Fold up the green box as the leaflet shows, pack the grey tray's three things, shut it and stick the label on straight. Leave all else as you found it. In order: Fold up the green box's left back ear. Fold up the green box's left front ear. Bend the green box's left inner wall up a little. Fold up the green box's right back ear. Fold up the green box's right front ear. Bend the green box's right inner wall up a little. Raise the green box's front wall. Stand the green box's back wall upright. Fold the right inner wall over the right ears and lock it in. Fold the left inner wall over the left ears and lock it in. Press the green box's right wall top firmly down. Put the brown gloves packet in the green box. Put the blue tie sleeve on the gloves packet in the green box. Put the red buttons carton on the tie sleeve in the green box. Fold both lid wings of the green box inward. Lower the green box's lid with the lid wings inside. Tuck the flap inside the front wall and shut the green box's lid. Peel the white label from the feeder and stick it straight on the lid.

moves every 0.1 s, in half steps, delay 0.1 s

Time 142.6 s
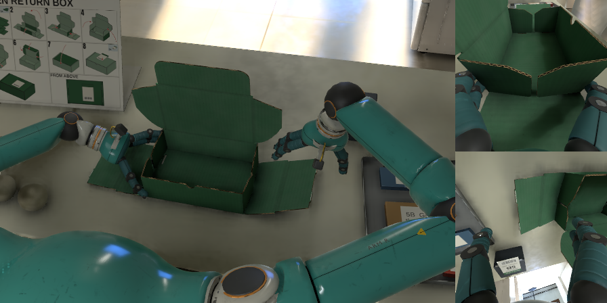C549 R531729442481595526405475520126t500427646i512572647m488572647e575675358 L443761469588542479474507404126t500591635i512416639m488419641e344718426

R505504498501500503500t500508499i500490499m500491499
R505506498t500507499i500490499m500490499
R505506498501498503500t500506500i500489500m500489500
R507504499501498503500t500506500i500488500m500488500
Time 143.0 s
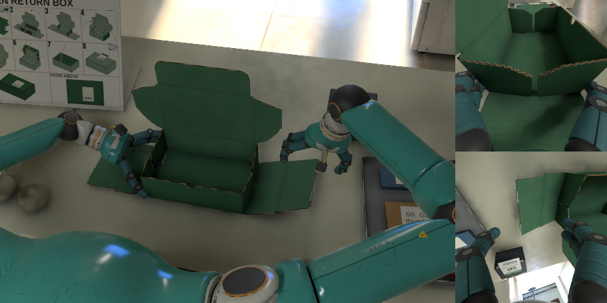C549 R532730441479594526406473520100t500440645i512557647m488558647e575675357 L443761469588542479474507404126t500591634i512416639m488419641e344718426

R507504499501500503500t500507500i500488500m500488500
R505504498501500503500t500507500i500488500m500488500
R505504498501500503500t500508500i500488500m500488500
R507506499501500503500t500508500i500488500m500488500 L499506497
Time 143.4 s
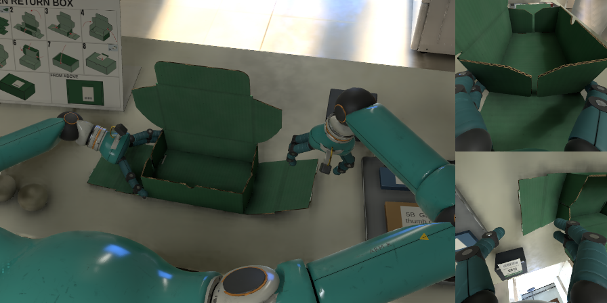C549 R534731441476593527406471519078t500448645i512543647m488544647e576675356 L443761469588542479474507404126t500591634i512416639m488419641e344718426

R507506499501498503500t500509500i500488500m500488500
R505504498501498503500t500509500i500488500m500488500
R505504498501500503500t500510500i500488500m500488500
R505506498500500504500t500512500i500488500m500488500
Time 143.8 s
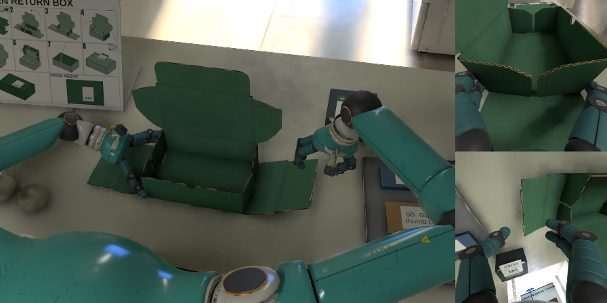C549 R535732441474593527407469518055t500458645i512530647m488530647e576676354 L443761469588542479474507404126t500591634i512416639m488419641e344718426

R507508499502500505500t500512500i500489500m500488500
R510508499503500504500t500512500i500495500m500495500
R510508499503498504500t500512500i500495500m500495500 Li500505502
R508510498502498505500t500512500
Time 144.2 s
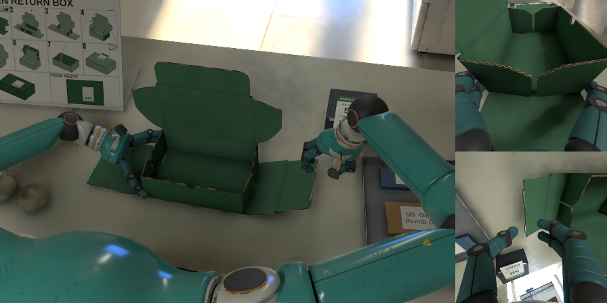C549 R537734440471592528408466518029t500471645i512517647m488517647e577676352 L443761469588542479474507404126t500591634i512416639m488419641e344718426

R508510498500500504500t500503499i500496499m500496499
R507510499502500505500t500511496i500489496m500489496e502498492
R507512499502498505500t500502499i500498499m500498499e501496494
R508512498502498505500t500510497i500494498m500494498
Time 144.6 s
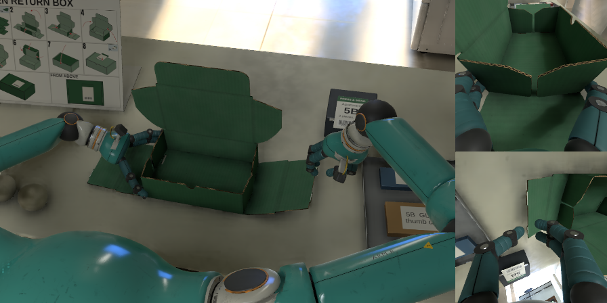C549 R538736440468590529409462517014t500481644i512512646m488513646e577676351 L443761469588542479474507404126t500591635i512416638m488419641e344718426

R508512498502498505500t500498502i500505502m500505502
R505512498t500501500i500501500m500500501
R505512498502500505500t500497503i500505502m500505502
R505514498502500505500
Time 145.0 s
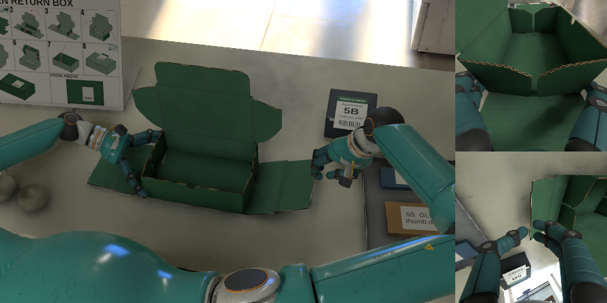C549 R540738440464589529410459515009t500486644i512511645m488512646e577677350 L443761469588542479474507404126t500591635i512416638m488419641e344718426

R507514499502498505500t500499501
R504514500502498505500
R503514499 L500506500
R504514500500500504500
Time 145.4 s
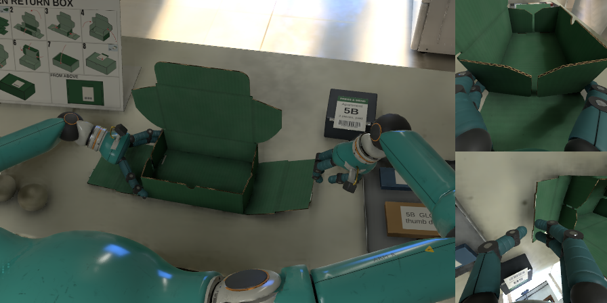C549 R541741439460586530412454514012t500485645i512514647m488514647e578678349 L443761469588542479474507404126t500591634i512416638m488419641e344718426

R504516500502498505500
R504528500504498509500
R507548499505498516500
R508560498503496515500
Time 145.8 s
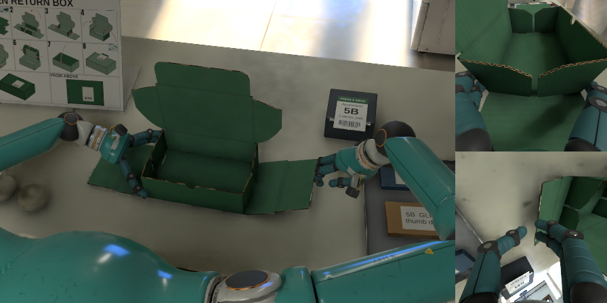C549 R542745439455584531414450512012t500485645i512514647m488514647e578680348 L443761469588542479474507404126t500591634i512416638m488420641e344718426

R505556498503496511500
R503540499 Lt500481509i500503502
hold
hold
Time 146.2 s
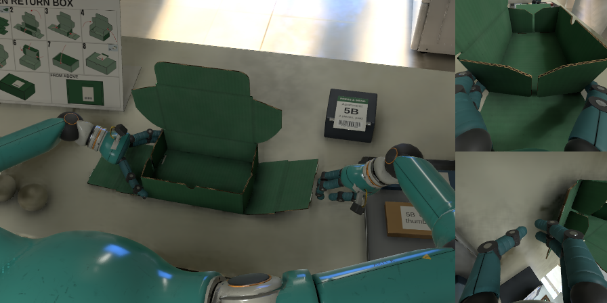C549 R543757439448579531419443509013t500485645i512514647m488514647e578688349 L443761469588542479474507404126t500591634i512416638m488420641e344718426

hold
hold
hold
R499500502
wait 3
R487504507
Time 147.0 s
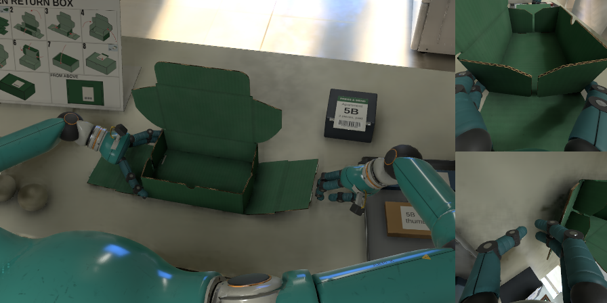C549 R543757439448579531418443509013t500485645i512514647m488514647e578688349 L443761469588542479474507404126t500591634i512415638m488420641e344718426

R473508512500502500500t500496500i500505500m500504500
R470504513t500495500i500506500m500505500
R476494510i500506500e498492512
R483482506i500505500
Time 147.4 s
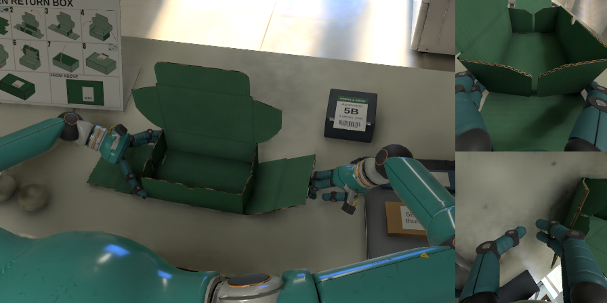C549 R538758441448579532419443510018t500482645i512517646m488517647e577689351 L443761469588542479474507404126t500592634i512415638m488420641e344718426

R488472505499500497500t500496500i500506500m500504500
R491472504498502495500t500490500i500514500m500511500
R491474504498502495500t500490500i500514499m500510500
R491478504498502495500i500513499
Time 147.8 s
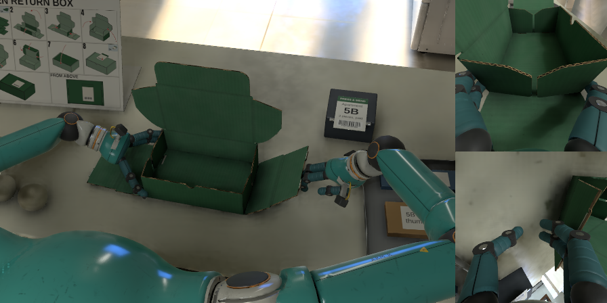C549 R535753442450580532418444511029t500477645i512524647m488522647e577685352 L443761469588542479474507404126t500591634i512416639m488420641e344718426

R488478505498500495500
R488480505498500495500i500504500
R488480505498502495500t500494500i500507500m500506500
R488480505498502495500t500492500i500509500m500508500
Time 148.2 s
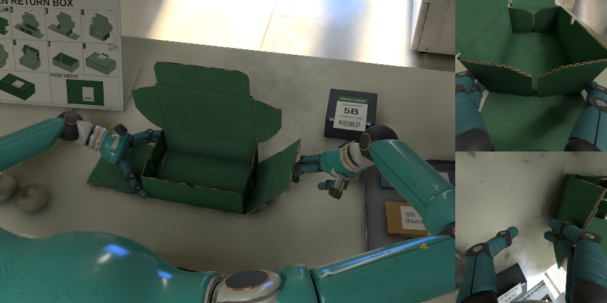C549 R533748443454583531415448512046t500469645i512535646m488529647e577683353 L443761469588542479474507404126t500591634i512416639m488420641e344718426

R488480505498502495500i500509500
R485484506497502494500
R485488506498502492500i500503500
R484488505499500493500i500501500
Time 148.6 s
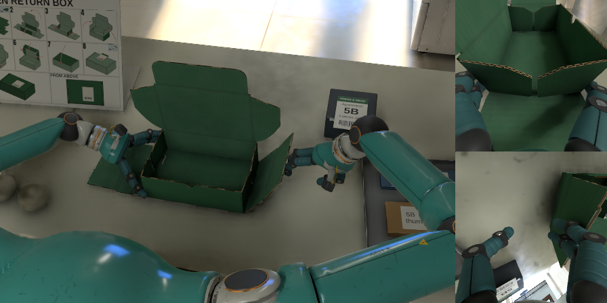C549 R530744443458585531413452514061t500462645i512543646m488536647e576681355 L443761469588542479474507404126t500591634i512416639m488420641e344718426

R484488505497500494500t500494500i500504500m500506500
R484488507497502494500t500493500i500506500m500507500
R483488506499502493500
R478490506499502493500 L499506497
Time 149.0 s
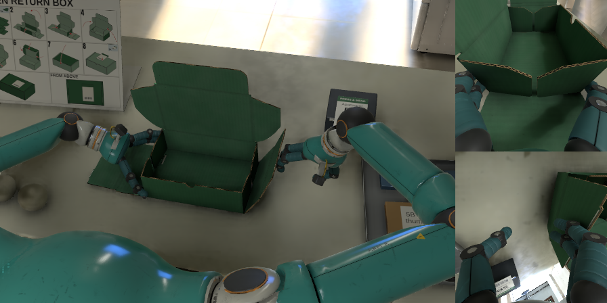C549 R527741444463588530411457516068t500458645i512545646m488541647e576680358 L443761469588542479474507404126t500591634i512416639m488420641e344718426

R477490508498502495500i500502501m500502500
R475490509498500495500
R475492509498500495500t500495500i500504500m500505500
R469494510497502496500i500505500m500505500e490494526
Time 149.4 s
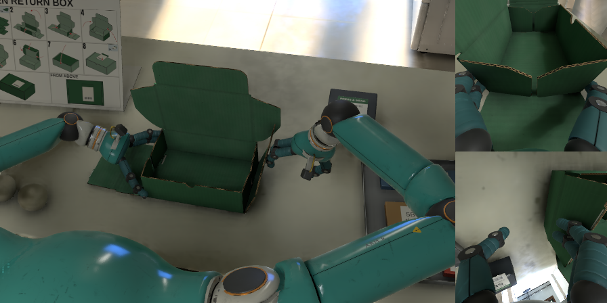C549 R522739446467590529409462516074t500455645i512548647m488544647e574680362 L443761469588542479474507404126t500591634i512416639m488420641e344718426

R466494511i500505500
R461494512t500498500i500504500
R464496512
R477500508m500501500
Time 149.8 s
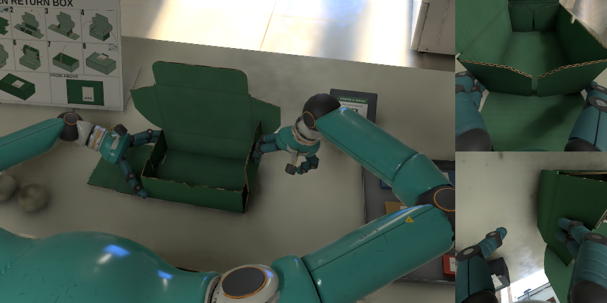C549 R514737448469591529409463518082t500450645i512551647m488548647e572679367 L443761469588542479474507404126t500591634i512416639m488420641e344718426

R492500502i500502499
hold
R499500502
Ri500503500
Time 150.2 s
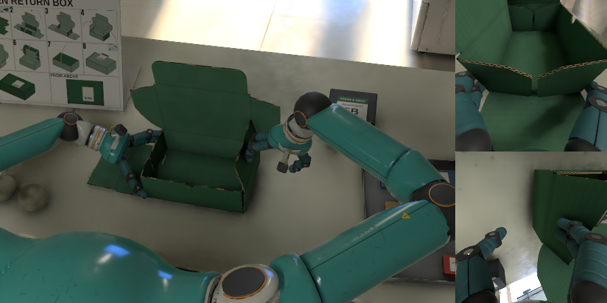C549 R511737449469591529409463518082t500450645i512550647m488549647e571680369 L443761469588542479474507404126t500591634i512416639m488420641e344718426

R496502503
R479506504
R463510509500498500500i500501500
R456514509t500504500i500498500m500497500
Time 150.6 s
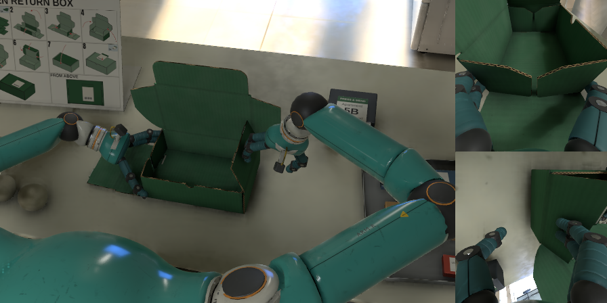C549 R509738449469591528409463517081t500450645i512548647m488549647e570680370 L443761469588542479474507404126t500591634i512416639m488420641e344718426

R457518510t500510500i500494500m500492500 L501506498
R459522511499500497500t500521498i500488499m500485499
R465526510t500530495i500482498m500476497
R467528509500502496500t500497500i500506501m500501500
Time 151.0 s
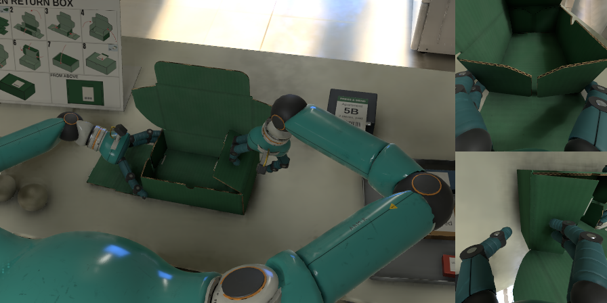C549 R500741451469591528408464516056t500464645i512535645m488539646e567683377 L443761469588542479474507404126t500591634i512415639m488420641e344718426

R475528507498502495500i500512502
R486520504i500518502
R495510502499502497500i500514501
Ri500509500
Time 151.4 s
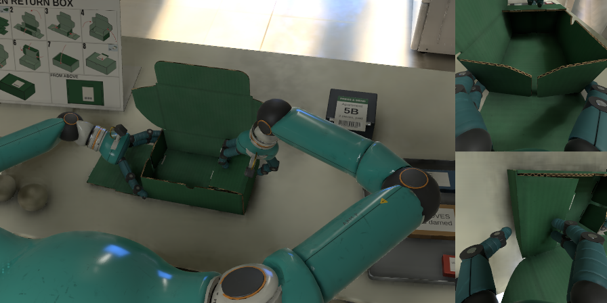C549 R495745452471592528408466517067t500458645i512543647m488542647e564686382 L443761469588542479474507404126t500591634i512415639m488420641e344718426

hold
Ri500502500
R500504500t500504500i500499500m500496500
R496508500498500495500t500505500i500489500m500495500e491492511
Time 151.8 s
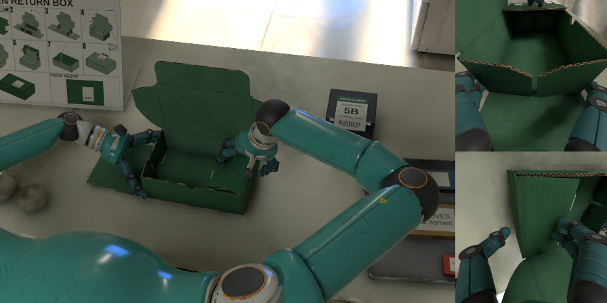C549 R495745452472592528408466518072t500457645i512549646m488543647e563686382 L443761469588542479474507404126t500591634i512415639m488420641e344718426

R491514500495502488500t500505500i500488500
R488514500496504486500t500500501i500493500m500499500
R489516499497504485500t500507499m500494499
R491516500495502484500t500517497i500490499m500487498
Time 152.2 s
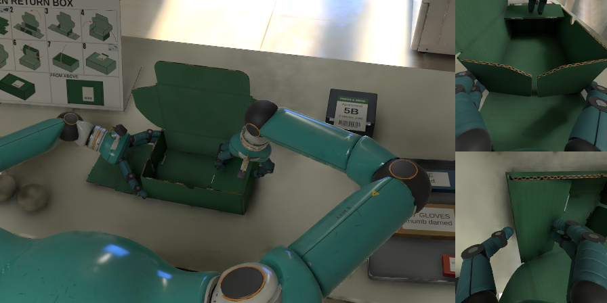C549 R493748452480594526406474521062t500461646i512542646m488538647e561685385 L443761469588542479474507404126t500591634i512415639m488420641e344718426

R493518501495502481500t500528492i500481498m500478496
R494518503494504478500t500527492i500479497m500480496
R491518504494504478500t500520495i500486498m500486497
R489512503496502486500t500510498i500499500m500496500
